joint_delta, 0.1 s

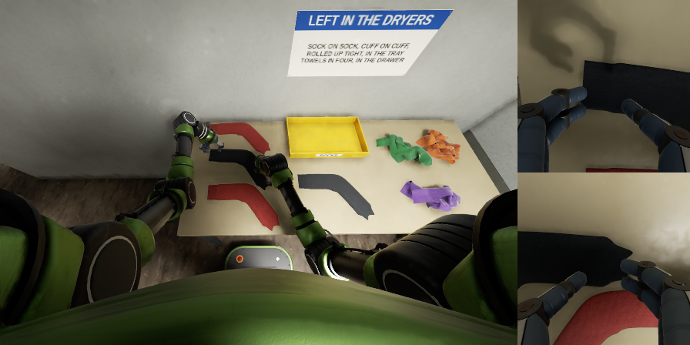R joints -25 1 98 8 -59 161, 500 -27 885, 5 -6 -100, -76 -65 1, 39, tips 0 -29 145, 12 27 147, -12 27 147. L joints 9 30 58 40 -90 79, 653 239 885, 8 0 -100, 1 -100 0, 40, tips 0 29 146, 12 -28 147, -12 -28 147. Torso joints 729. Base. Head 0 63. Camera 98 1 1714, 45 0 -89, 0 -100 0

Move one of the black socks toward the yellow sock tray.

R496511445501545499501t500500500i500500500m500500500 L494524416503550465499t500500500i500500500m500500500 B500500500 E500500
